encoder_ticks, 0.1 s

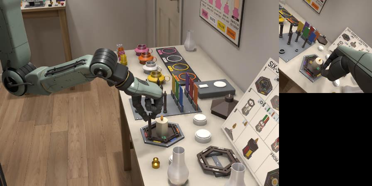R joints 48 -5 119 25 -80 -36, 440 -250 954, 8 -2 -100, 98 -15 8, 0, tips 20 45 148, 21 70 150, 8 54 76, -14 52 67. Torso joints 767. Base. Camera 20 -1108 1556, 36 80 -47, 90 -43 -3
2598,1989,3398,2332,1139,1633,0,20,45,148,21,70,150,8,54,76,-14,52,67,767,0,0,2048

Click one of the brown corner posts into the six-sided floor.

2600,1985,3393,2337,1150,1627,0,22,59,144,24,55,145,8,54,76,-13,51,67,767,0,0,2048
